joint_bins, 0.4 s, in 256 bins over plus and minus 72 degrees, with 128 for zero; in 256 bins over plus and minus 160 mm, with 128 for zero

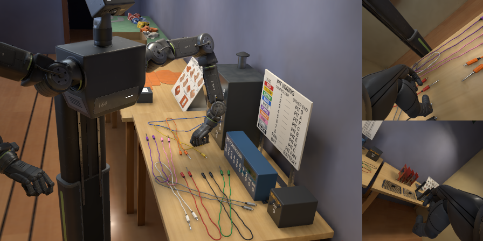R joints 29 127 -82 132 -126 -24 -158, 300 -401 345, 31 14 -94, 85 40 34, 13, tips 14 22 91, 14 58 91, 6 37 62, -9 34 56, -18 33 50. L joints 37 96 -101 100 -55 43 37, 150 464 123, 6 11 -99, 40 91 13, 13, tips 14 -21 91, 14 -57 92, 5 -36 62, -8 -34 56, -18 -33 50. Torso joints 934. Base. Camera 1138 -816 994, -60 68 -42, 74 67 5

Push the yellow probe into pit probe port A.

128 128 128 128 128 128 128 42 128 128 128 128 128 128 128 128 128 128 128 128 128 128 128 117 129 123 123 99 118 118 41 128 128 128 128 128 128 128 128 128 128 128 128 128 128 128 128 128 128 128
